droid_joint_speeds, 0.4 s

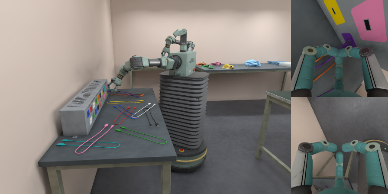R joints 148 71 -120 119 -121 116 24, 419 -411 269, 35 -13 -93, -87 32 -37, 13, tips 0 -14 133, 12 7 133, -12 7 133. L joints 109 71 -125 111 -149 79 64, 515 494 45, 45 34 -83, 68 48 56, 0, tips 0 2 131, 7 -5 132, -7 -5 132. Torso joints 272. Base. Camera -593 1687 487, 50 -81 -30, -85 -52 -2

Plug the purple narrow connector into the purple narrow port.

[0.00, 0.00, 0.00, 0.00, 0.00, 0.00, 0.00, 0.91, 0.000, 0.000, 0.000, 0.000, 0.000, 0.000, 0.000, 0.000, 0.000, 0.01, 0.00, 0.01, -0.06, 0.04, -0.02, -0.05, 0.88, 0.000, 0.000, 0.000, 0.000, 0.000, 0.000, 0.000, 0.000, 0.000, 0.000, 0.000, 0.000, 0.000]
